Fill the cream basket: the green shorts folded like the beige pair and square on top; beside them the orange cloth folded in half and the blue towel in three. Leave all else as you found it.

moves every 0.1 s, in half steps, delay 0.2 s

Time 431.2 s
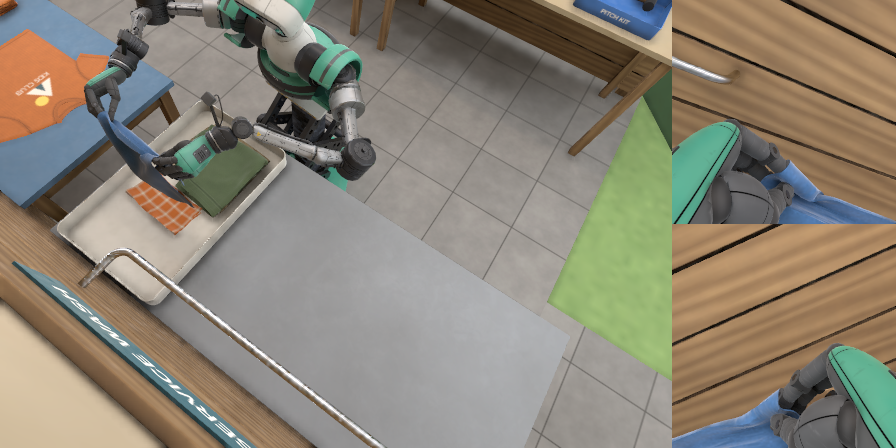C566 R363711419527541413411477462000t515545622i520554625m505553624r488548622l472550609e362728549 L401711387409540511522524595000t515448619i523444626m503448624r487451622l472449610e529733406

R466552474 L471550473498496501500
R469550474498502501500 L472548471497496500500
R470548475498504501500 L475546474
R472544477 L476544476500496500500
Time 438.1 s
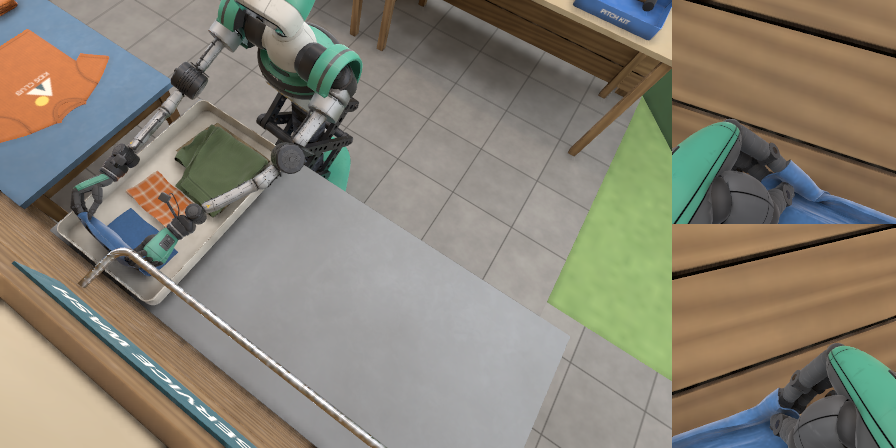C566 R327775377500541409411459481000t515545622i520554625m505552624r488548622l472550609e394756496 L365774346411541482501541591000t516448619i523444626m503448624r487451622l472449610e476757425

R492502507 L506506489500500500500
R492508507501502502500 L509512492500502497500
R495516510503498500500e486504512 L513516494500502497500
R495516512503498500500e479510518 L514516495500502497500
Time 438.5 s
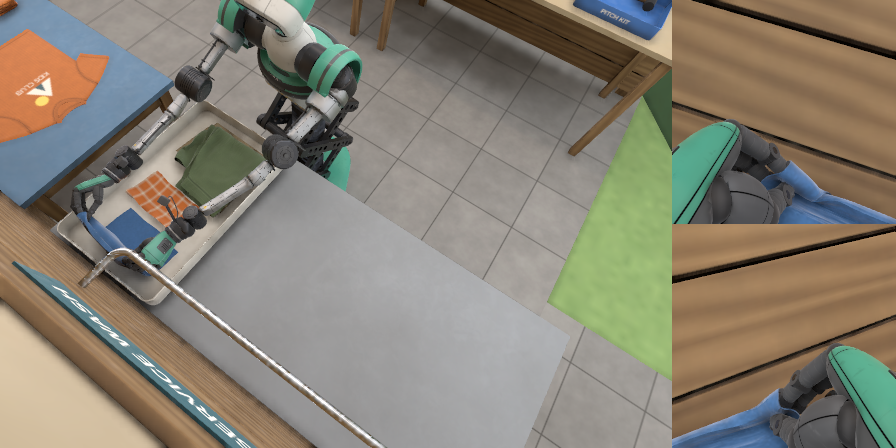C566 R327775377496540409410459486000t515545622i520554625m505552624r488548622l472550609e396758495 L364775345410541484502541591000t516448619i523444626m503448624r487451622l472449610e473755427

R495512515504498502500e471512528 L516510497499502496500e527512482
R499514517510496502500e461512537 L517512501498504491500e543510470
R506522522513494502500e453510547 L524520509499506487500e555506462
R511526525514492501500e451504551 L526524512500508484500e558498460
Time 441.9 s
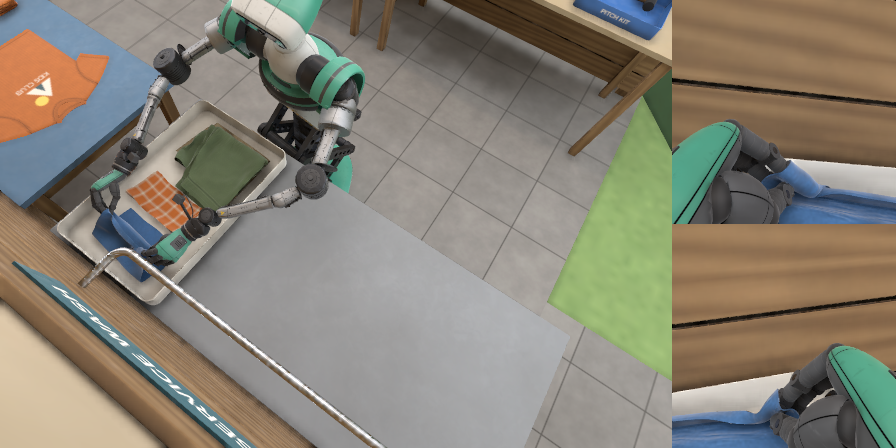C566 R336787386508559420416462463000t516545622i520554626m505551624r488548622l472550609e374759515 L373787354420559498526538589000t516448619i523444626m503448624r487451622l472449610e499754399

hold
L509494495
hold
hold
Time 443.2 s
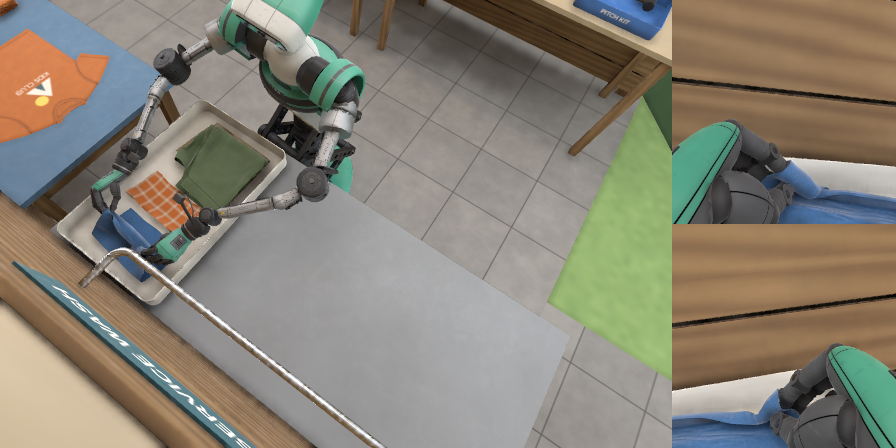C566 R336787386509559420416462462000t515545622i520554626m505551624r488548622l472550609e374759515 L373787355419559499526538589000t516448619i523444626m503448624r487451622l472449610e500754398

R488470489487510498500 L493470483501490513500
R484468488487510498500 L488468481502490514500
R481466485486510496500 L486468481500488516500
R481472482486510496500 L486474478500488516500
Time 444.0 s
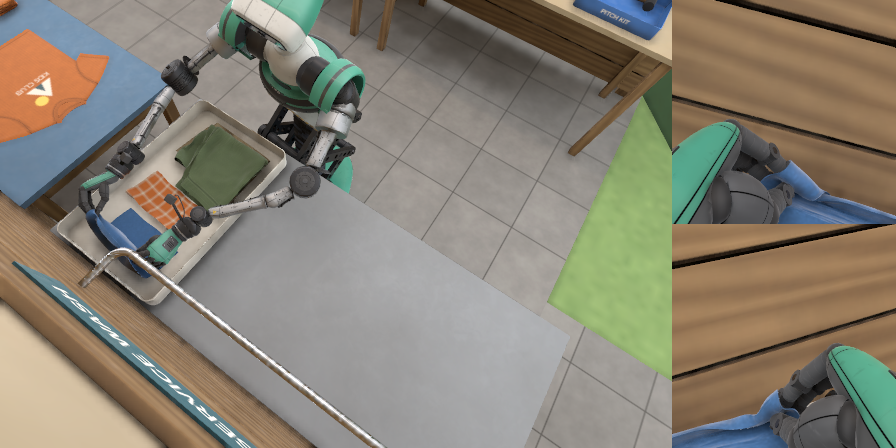C566 R330777380501545411411460478000t515545622i520554626m505551624r488548622l472550609e379765508 L367777348411545489509540591000t516448619i523444626m503448624r487451622l472449610e493759402

R476498476493508501500 L481498472498492507500
R509502508503498500500 L501496502502502499500
R517498520 L508494512502504496500
hold
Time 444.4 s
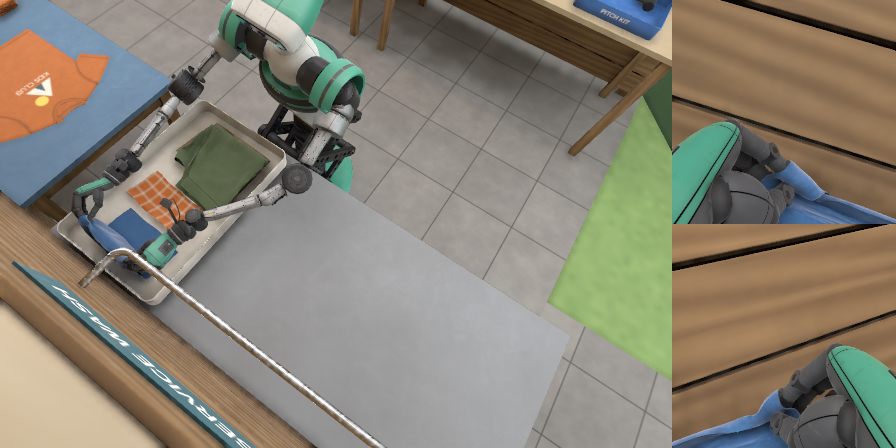C566 R326777375497541409410459484000t515545622i520554626m505551624r488548622l472550609e386766499 L364778345410540485503542591000t515448619i523443626m503448624r487451622l472449610e486761406

hold
hold
L503500497
R501498502
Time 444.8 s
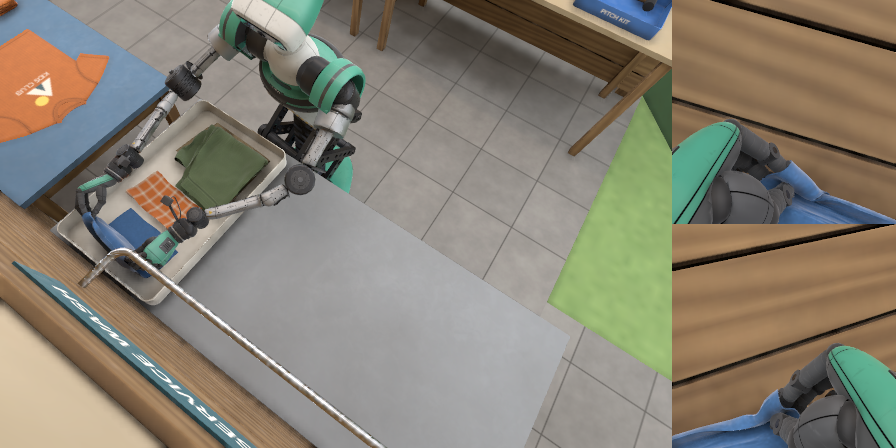C566 R328777378499543410411459481000t515545622i520554626m505551624r488548622l472550609e383766504 L365777346410542487506541591000t515448619i523443626m503448624r487451622l472449610e489761405

hold
hold
hold
hold
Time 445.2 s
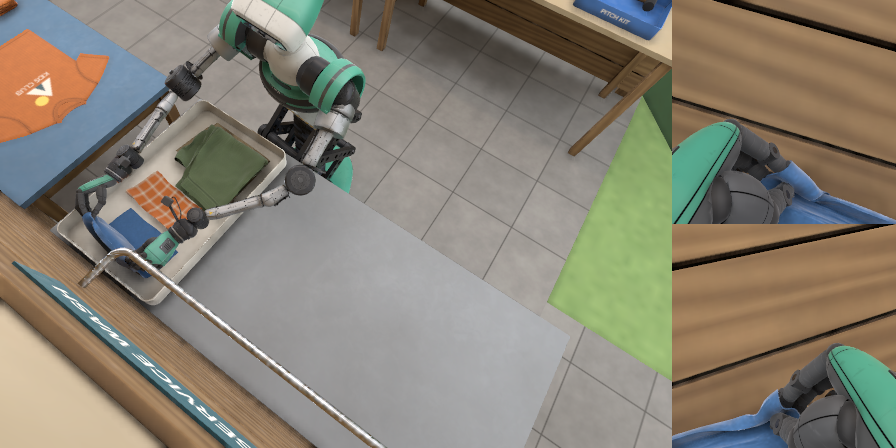C566 R329777378499543410411459481000t515545622i520554626m505551624r488548622l472550609e383766504 L365777346410542487506541591000t515448619i523443626m503448624r487451622l472449610e489761405

hold
hold
hold
hold
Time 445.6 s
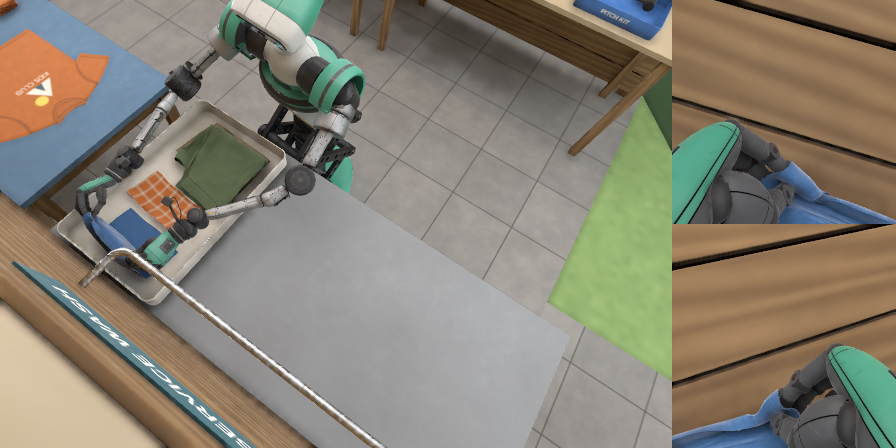C566 R329777378499543410411459481000t515545622i520554626m505551624r488548622l472550609e383766504 L365777346410542487506541591000t515448619i523443626m503448624r487451622l472449610e489761405

hold
hold
hold
hold
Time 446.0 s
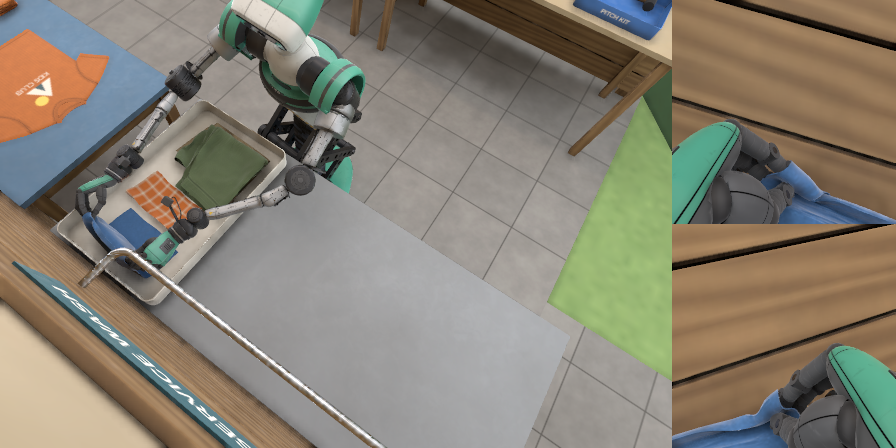C566 R329777378499543410411459481000t515545622i520554626m505551624r488548622l472550609e383766504 L365777346410542487506541591000t515448619i523443626m503448624r487451622l472449610e489761405

hold
hold
hold
hold
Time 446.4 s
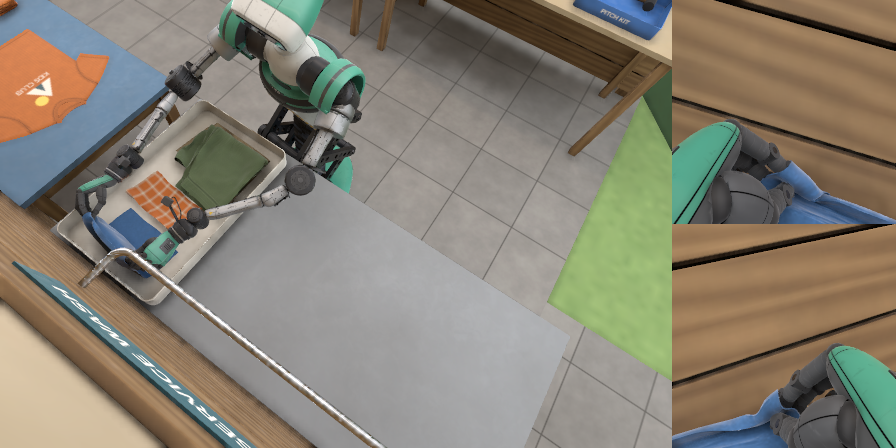C566 R329777378499543410411459481000t515545622i520554626m505551624r488548622l472550609e383766504 L365777346410542487506541591000t515448619i523443626m503448624r487451622l472449610e489761405

hold
hold
R499496498503500500500 L500498497499500496500
R497494497507498502500 L499494496499502493500
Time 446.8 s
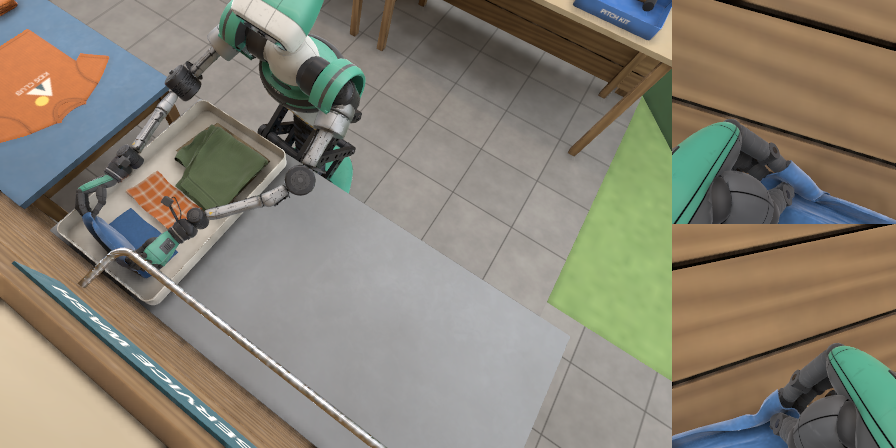C566 R329777378499543410411459481000t515545622i520554626m505551624r488548622l472550609e383766504 L365777346410542487506541591000t515448619i523443626m503448624r487451622l472449610e489761405

R495490494510498502500 L496490493501502489500
R490492495513498502500 L494490490501502486500
R489492494514498504500 L494492490498502486500
R489494494511498504500 L494494490498502489500
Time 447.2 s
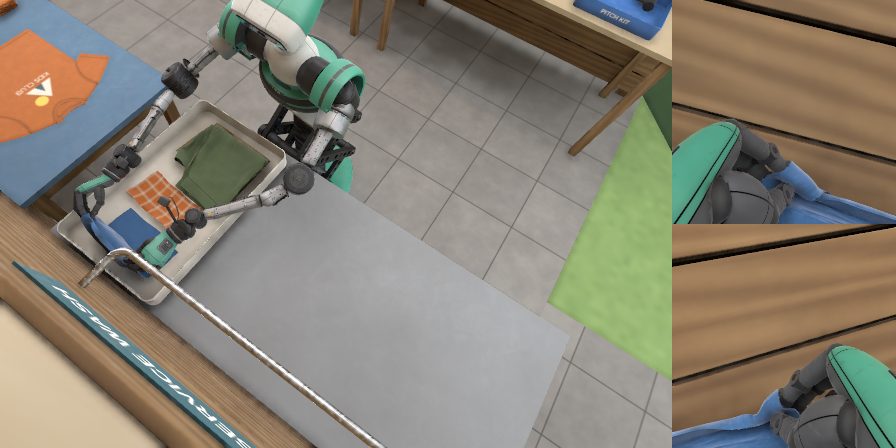C566 R328776377500549413411459477000t515545622i520554626m505551624r488548622l472550609e380761502 L365776345413549488510541591000t516448619i523443626m503448624r487451622l472449610e487756404

R489496494508500503500 L494496487499500490500
R489498494505502503500 L494498487
R488500492 L494502487499500496500
R488504489503502503500 L492504485497498497500
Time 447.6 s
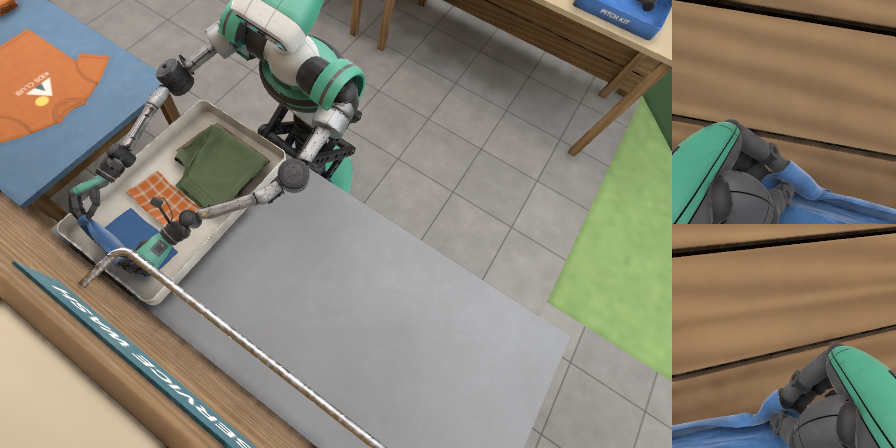C566 R326775375500554416413459474000t515545622i520554626m505551624r488548622l472550609e380756500 L363775343417554488513541590000t516448619i523443626m503448624r487451622l472449610e485753404

R486504491 L492504485497498497500
R488504492 L495504488
R490502495501502502500 L496502490
R493500498 L499502493499498498500
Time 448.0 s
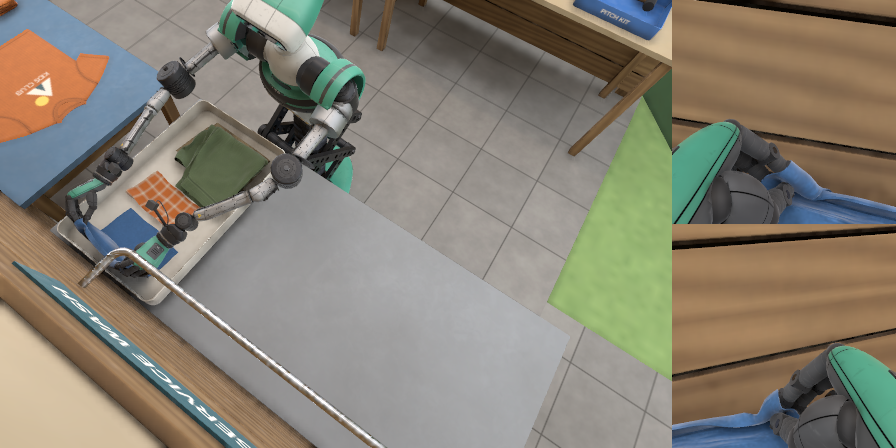C566 R324776373498555416413458474000t515545622i520554626m505551624r488548622l472550609e382754495 L361776340418555487514542590000t516448619i523443626m503448624r487451622l472449610e480751407

hold
hold
L503498497
R497502503
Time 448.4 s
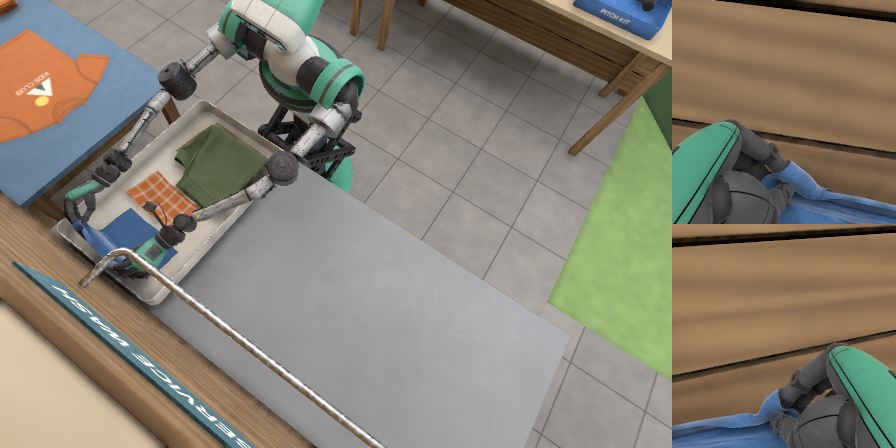C566 R323776372498555417413458475000t515545622i520554626m505551624r488548622l472550609e384753493 L360777340418556486514542590000t516448619i523443626m503448624r487451622l472449610e477750408

hold
hold
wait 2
R497504505503500500500 L503504497
R497510505 L504510499
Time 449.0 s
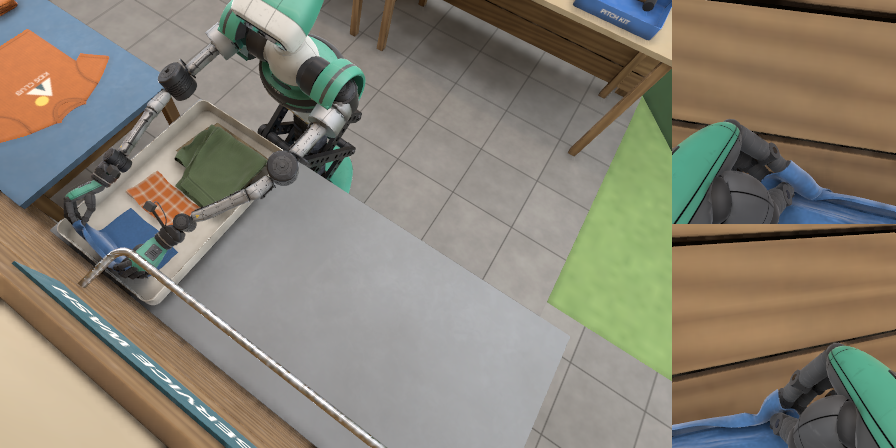C566 R323776372498555417413458475000t515545622i520554626m505551624r488548622l472550609e384753492 L360776339418556486513542590000t516448619i523443626m503448624r487451622l472449610e477750409

R495516507 L504516499
R497520508502500499500 L506520498502500499500
R497522508 L507520499502502499500
R498522510502500499500 L508520501
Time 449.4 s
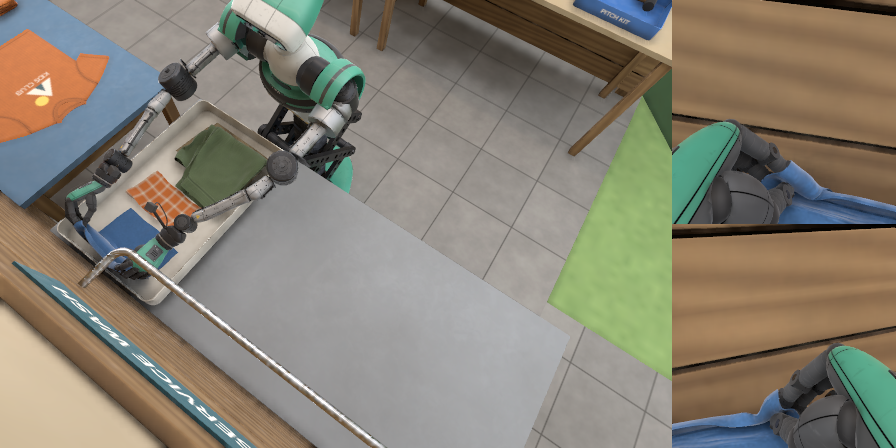C566 R323778372498556417413458474000t515545622i520554626m505551624r488548622l472550609e384753492 L360779340418556486514542590000t516448619i523443626m503448624r487451622l472449610e476751409

R499520511503500500500 L510520502500502497500
R502516514503498500500 L511518504
R506516519504496499500 L515514508499504496500e527502479
R510518523506496500500 L521516511500504494500
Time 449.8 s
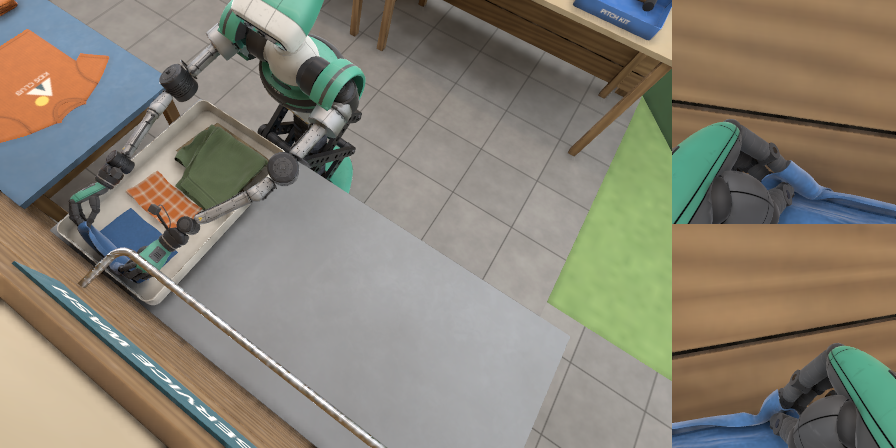C566 R324782373499557418413459472000t515545622i520554626m505551624r488548622l472550609e384755493 L361783341418557489516541590000t516448619i523443626m503448624r487451622l472449610e477753409

R511516525506494500500 L523514514500506494500
R511516525506494500500 L523514514500506494500
R511514525506494500500e477492534 L523512514500506494500
R510514523506496500500e478492530 L522512513500506494500
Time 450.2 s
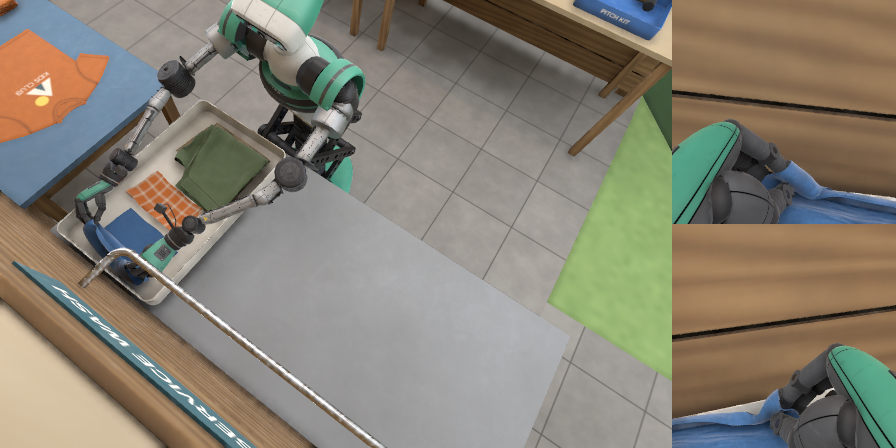C566 R327786377503559420414460467000t515546622i520554626m505551624r488548622l472550609e381757499 L364786344420559492521540589000t516448619i523443626m503448624r487451622l472449610e483754405

R506510519506496500500e486494523 L516508510
R502506514e490498516 L514506504500502497500
R498502510 L510504499
R497502508 L507502496500500497500
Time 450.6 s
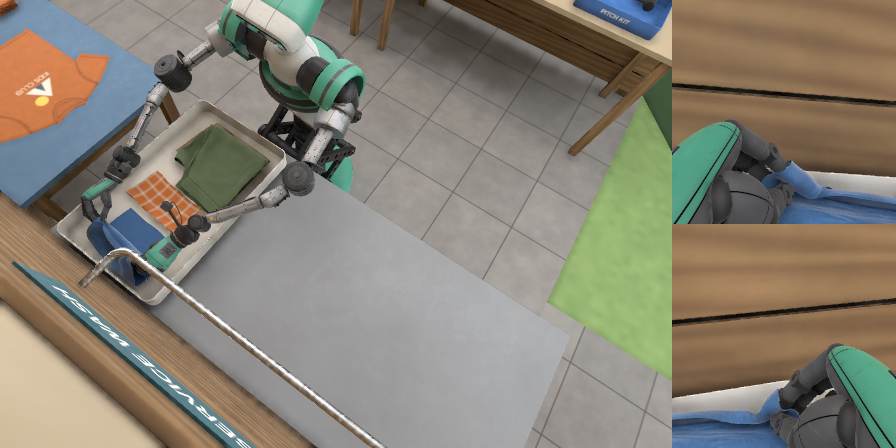C566 R330788380506562422416461463000t515546622i520554626m505551624r488548622l472550609e377756505 L367788347421561495525539589000t516448619i523443626m503448624r487451622l472449610e489754402

hold
hold
hold
hold
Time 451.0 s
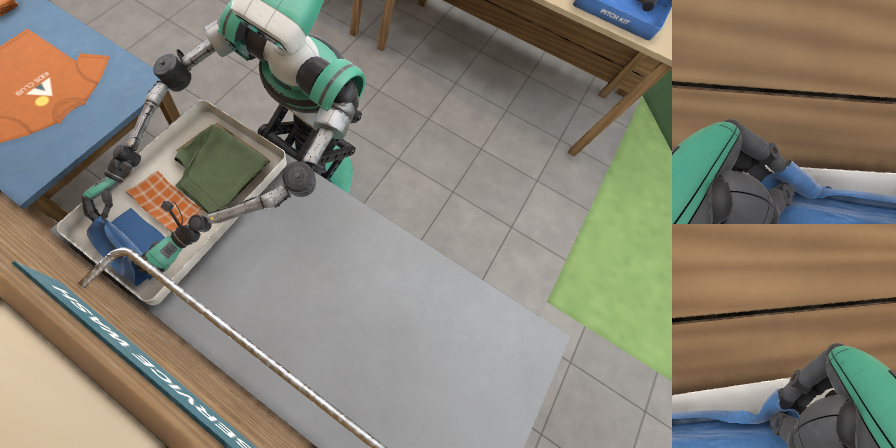C566 R330788380506562422416461463000t516546622i520554626m505551624r488548622l472550609e377756505 L367788348422562496526539589000t516448619i523443626m503448624r487451622l472449610e489754401

hold
R497502508501500502500 L507502499499500498500
R499506511504498502500 L511506504
R502512517506496500500 L517512507499502496500
R506516522507496502500 L521516511499504493500
R510520526507494502500 L523518514499506493500
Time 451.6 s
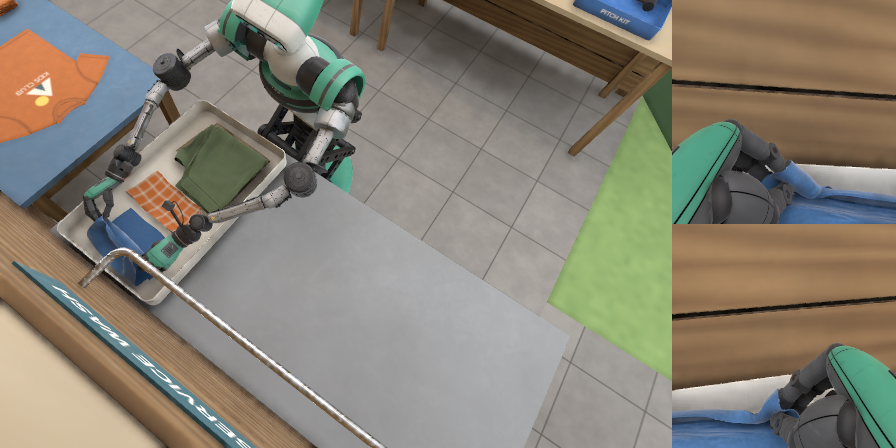C566 R331789381507563423416462461000t516546622i520554626m505551624r488548622l472550609e376755506 L368790349422563496527539588000t516448619i523443626m503448624r487451622l472449610e491754401

R509522529508494503500 L524518516499506493500
R510518526508494503500 L523516514499506490500
R508516525508494501500 L523514514499506490500
R508510525508494501500 L522510513501504492500
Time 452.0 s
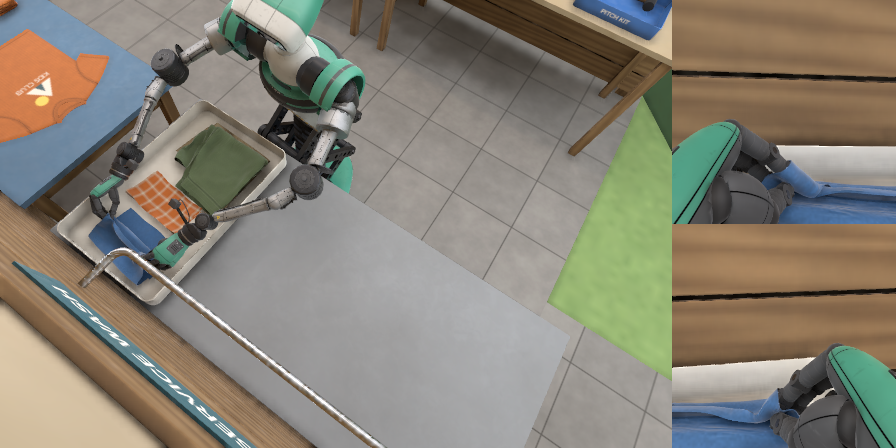C566 R334793385510567426419462456000t516546622i520554626m505551624r488548622l472550609e374755510 L372793353425566499532538587000t516448619i523443626m503448624r487451622l472449610e495754399

R507510526510494499500 L522510513501504492500e519478488
R507508526510494499500 L521506511502504490500
R507508526510494499500 L523506511502506490500
R507508523510496499500 L523506511502506490500
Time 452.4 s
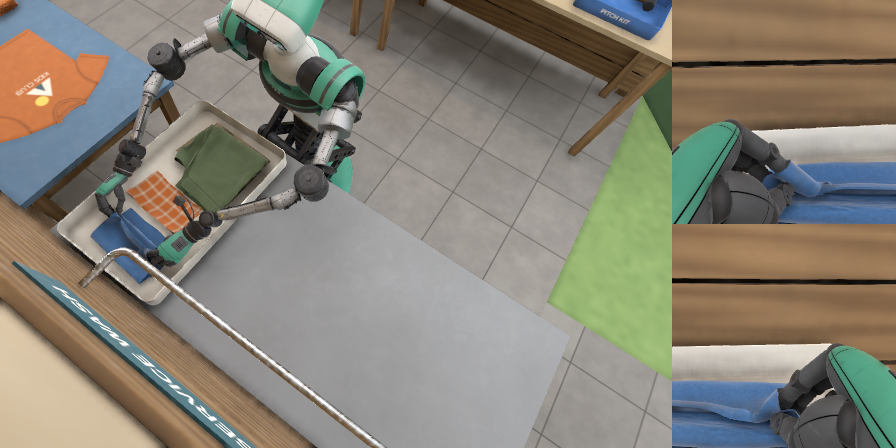C566 R338795389514571431421466449000t516546622i520554626m505551624r488548622l472550609e371751515 L375796357430571503538535586000t516448619i523443626m503448624r487451622l472449610e499750397

R506506522508496501500 L521504508502504493500
R502504520507498502500 L517502504500502494500
R498504515506500500500 L514504501500502494500
Ri499477489 L510500496
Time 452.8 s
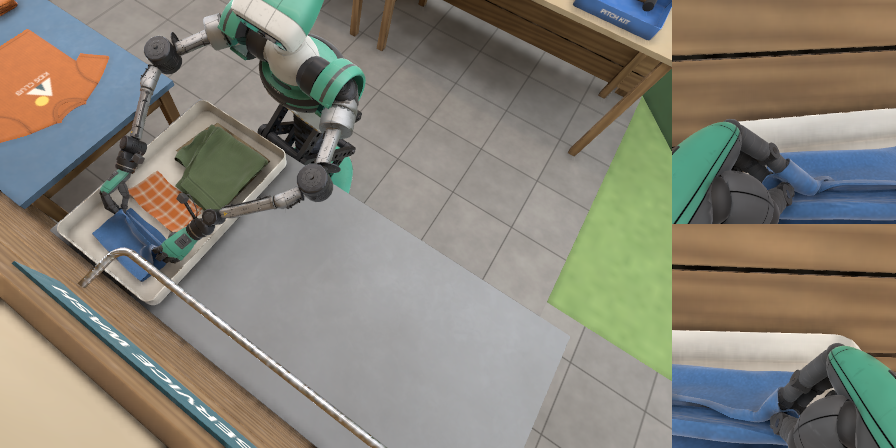C566 R340797392517574435423469445000t516546622i520555626m505551624r488548622l472550609e370748516 L378797360433574506543531585000t516448619i523443626m503448624r487451622l472449610e501748395

hold
hold
R491500508501500502500
hold
hold
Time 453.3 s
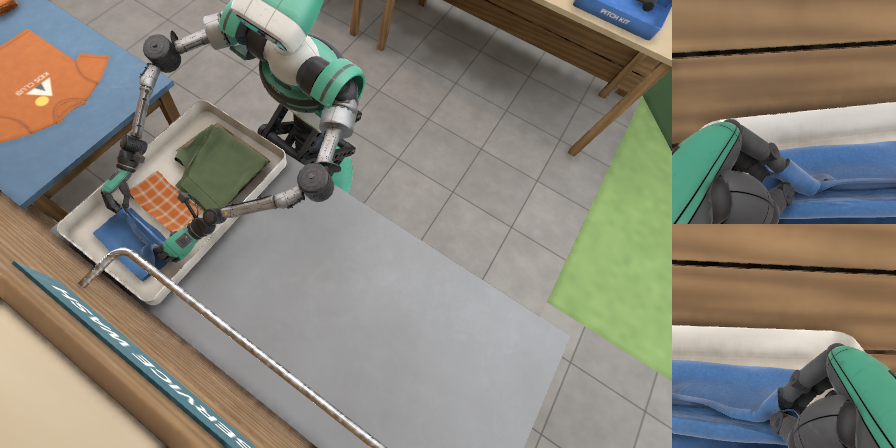C566 R341797393518575436423470444000t516546622i521555626m505551624r488548622l472550609e369747517 L379797361434575508544530584000t516448619i523443626m503448624r487451622l472449610e502746395

R490496504 L505494490498496501500
R486488499498504501500 L502488485
R481478493496508501500 L497478479500494506500
R477472489493510501500 L492468473499492508500
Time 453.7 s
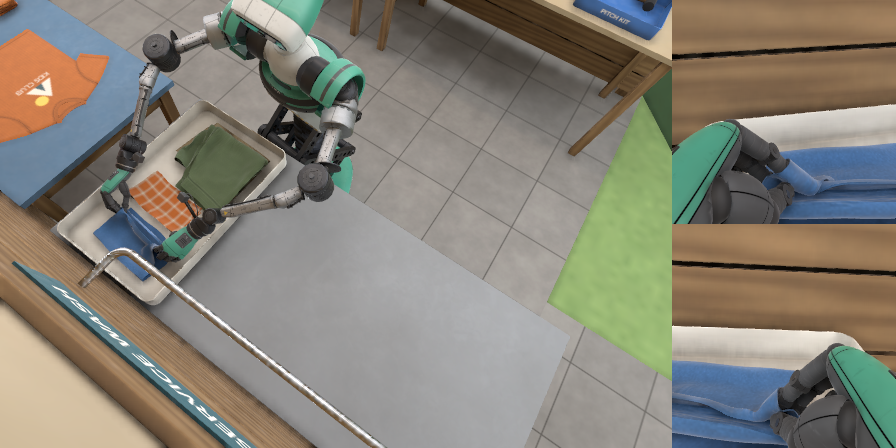C566 R340796392517574435423469444000t516546622i521555626m505551624r488548622l472550609e369746516 L378796360433574507543531585000t516448619i523443626m503448624r487451622l472449610e502747395

R473464484490510501500 L487464467498490510500
R470460481487512501500e505504485 L484458464498490513500
R467458478487514501500e507506481 L484458461498488513500
R466460477487512501500 L483460462498488513500t504476485
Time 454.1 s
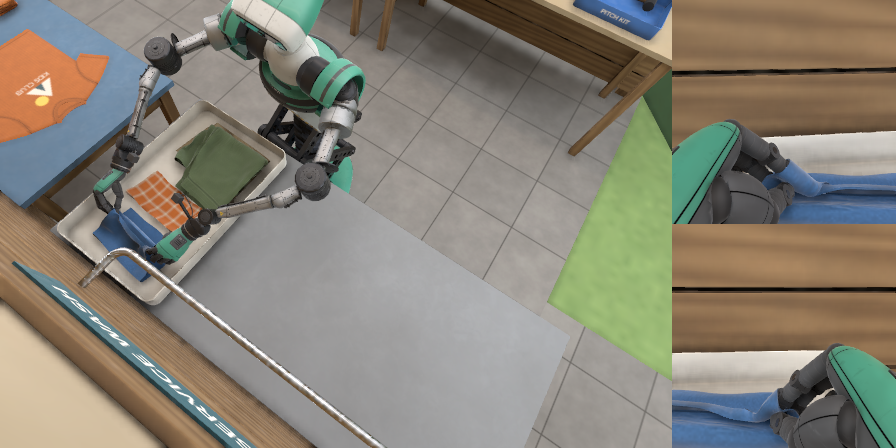C566 R336789388513569429419466452000t516546622i521555626m505551624r488548622l472550609e370748514 L374789355428569503536534587000t516448619i523443626m503448624r487451622l472449610e498747396

R469468480489512499500 L484466464499488511500
R470472481490512501500 L487472467499490511500
R471480483493510501500 L488480468497490508500
R474486483494510502500 L489484470497490505500
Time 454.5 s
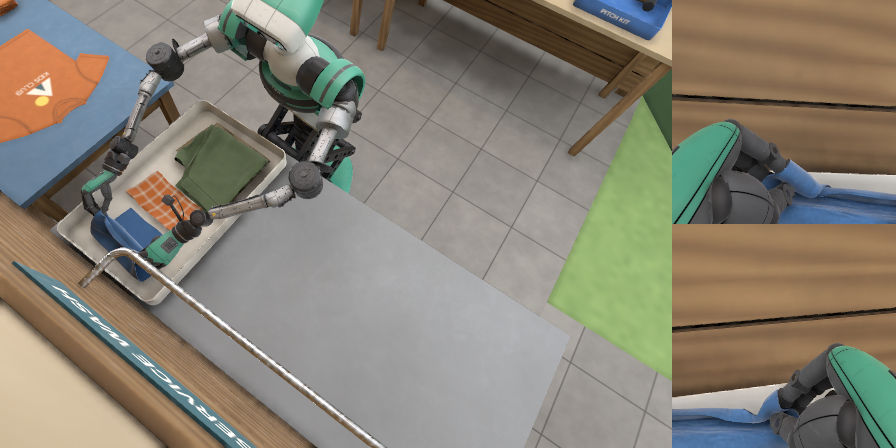C566 R331781382508563423416463461000t516546622i521555626m505551624r488548622l472550609e373750508 L369781349422563498527537589000t516448620i523443626m503448624r487451622l472449610e493749398

R473486484494510502500 L488486471497490505500
R473488484494510502500 L486488469497490505500
R471488483495510504500 L486490469497490503500
R474492483497510503500 L488490471497492503500
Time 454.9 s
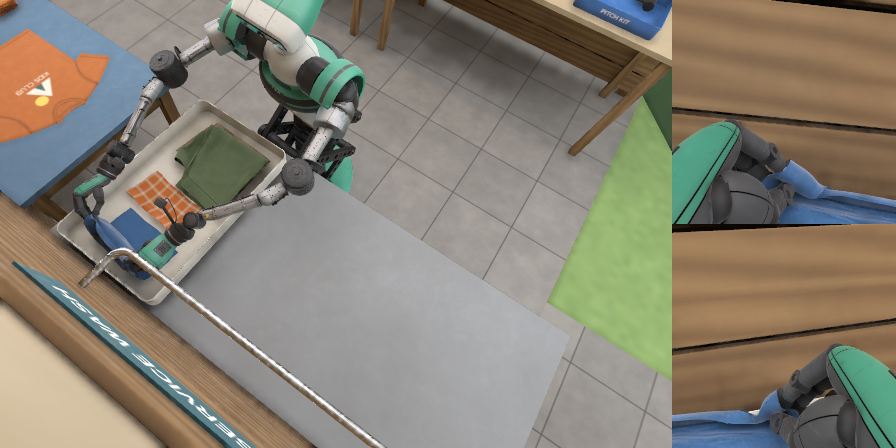C566 R328779378505560420415461466000t516546622i521554626m505551624r488548622l472550609e376751504 L365779345420560493522539589000t516448620i523443626m503448624r487451622l472449610e488749401

R477492486497508503500 L490490474497492505500
R478492490497508503500 L493494477497492505500
R482494495497508503500 L495496483497492503500
R486498499497508503500 L499498487498492501500
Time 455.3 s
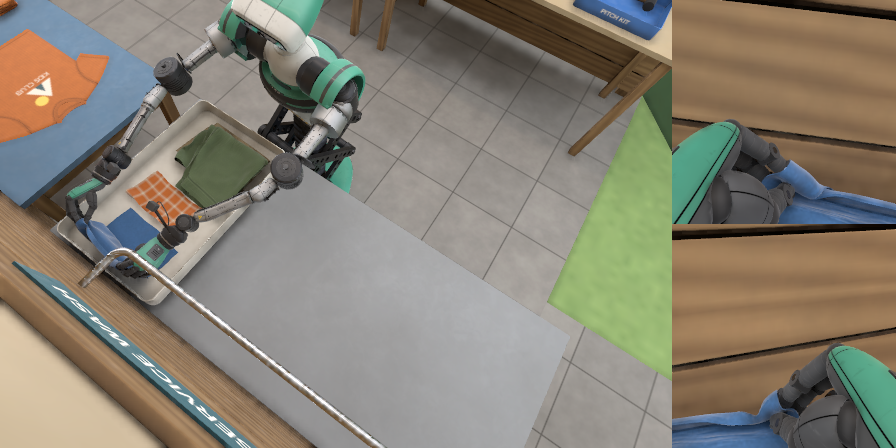C566 R324777373500558418414459471000t516546622i521554626m505551624r488548622l472550609e380751496 L361777340419557489517541590000t516448620i523443626m503449624r487451622l472449610e480749406

R490504504 L505502490
R492510507501502502500 L508510493499498498500
R492516507504500502500 L508516493497500497500
R494522508 L508522493
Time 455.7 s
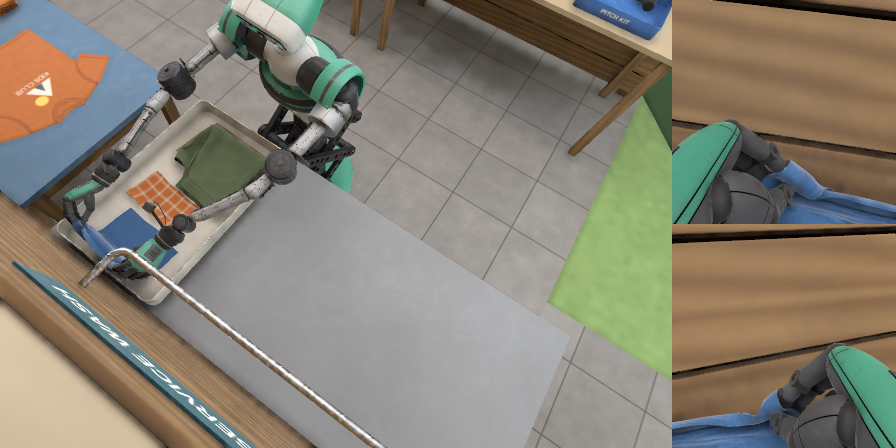C566 R323777372497556417414457474000t516546622i521554626m505551624r488548622l472550609e384752492 L360777339418556486514542590000t516449620i523443626m503449624r487451622l472449610e475750409

R494524508504502502500 L509524495499500496500
R492524509504500502500 L510522496499500496500
R494518511504498505500 L510518496496502495500
R498518513507494508500 L511516498493506492500
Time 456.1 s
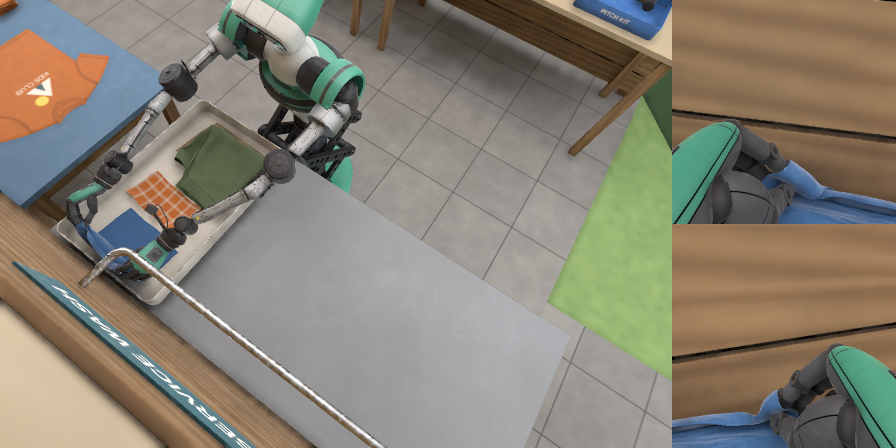C566 R323781372497558419414457472000t516546622i521554626m505551624r488548622l472550609e385753491 L360781339419558487516543589000t516448620i523443626m503449624r487451622l472449610e474751411

R499516517508490509500 L514514501492510491500
R500514518511488512500 L517512504489512491500
R503514521510486515500 L519514507487514488500
R504514523512482516500 L521514506487516485500
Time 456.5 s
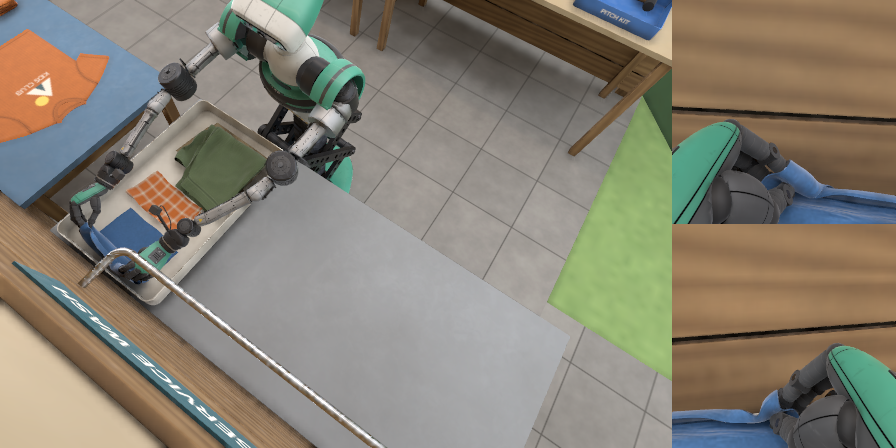C566 R324784373500561421418454465000t516546622i521554626m505551624r488548622l472550609e384753492 L361784341421561489523546586000t516448620i523443626m503448624r487451622l472449610e476752410

R505516524513480515500 L521512508485520483500
R504514526515482517500 L522512510484520485500
R504514526515482517500 L522514510485520486500
R504514526512482516500 L522514507487518485500
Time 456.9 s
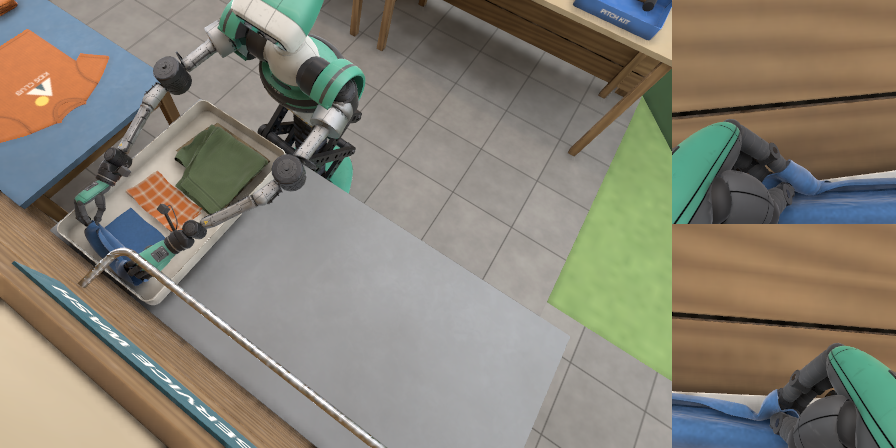C566 R327787376503567426429449451000t516546622i521554626m505551624r488548622l472550609e380751497 L364787344426567493539551577000t516448620i523443626m503448624r487451622l472449610e481751405

R503516524510482515500 L522514507485518486500
R503518524509482516500 L522514507485518489500
R503518524510482518500 L522518507485518489500
R503520524510482518500 L522516507485516489500i496524489
